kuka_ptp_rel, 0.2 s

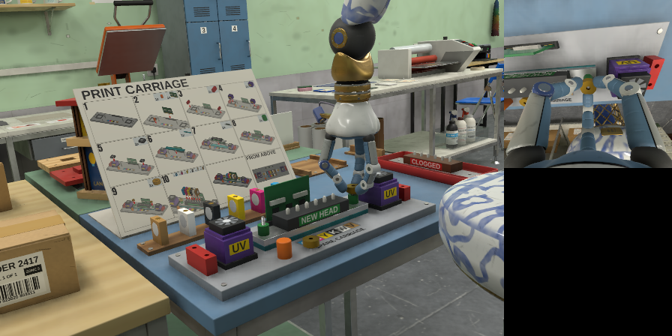R joints -27 20 -13 130 8 29 132, 395 90 52, 3 0 -100, -57 -82 -2, 19, tips 0 -18 145, 16 8 146, -15 8 146. Torso joints 517. Base. Camera -181 703 304, 80 -55 -24, -58 -81 -8

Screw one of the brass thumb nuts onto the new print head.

PTP_REL {A1 -0.02, A2 0.16, A3 0.00, A4 -0.02, A5 -0.74, A6 0.06, A7 -0.72}
GRIP(5.3)
SET_thumb({thumb_x 0.0, thumb_y -11.6, thumb_z 5.0})
SET_index({index_x 15.2, index_y 7.7, index_z 8.8})
SET_middle({middle_x -12.4, middle_y 7.3, middle_z 7.0})
